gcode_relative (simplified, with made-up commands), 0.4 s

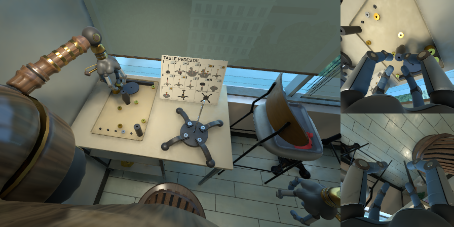R 304 -499 934, 0 0 -100, 0 100 0, 80, tips 0 -50 179, 50 0 179, 0 50 179, -50 0 179. L 599 527 1057, -7 -16 -98, -32 94 -13, 37, tips 0 29 179, 28 0 178, 0 -28 179, -29 0 179. Base. Camera 101 22 1702, 52 17 -84, 31 -95 0

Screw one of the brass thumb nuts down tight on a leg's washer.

T1 G91 G1 X-0.1 Y0.3 Z0.2 A0.0 B0.0 C0.0 S79.4
T2 G91 G1 X-43.4 Y9.1 Z-86.6 A-0.2 B0.5 C2.2 S37.5
